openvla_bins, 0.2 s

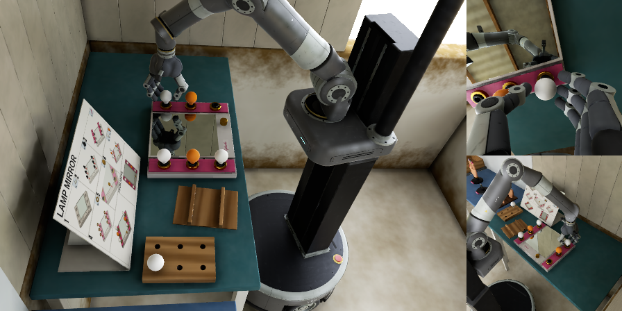R -250 -231 1528, -11 67 73, -96 -26 9, 48, tips 0 -37 176, 30 34 178, 0 35 178, -30 34 178. Base. Camera 1923, 11 -67 -73

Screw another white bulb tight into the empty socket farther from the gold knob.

128 127 129 138 69 63 81 128 128 128 128 128 128 128 128 128 128 128 128 128 128 128
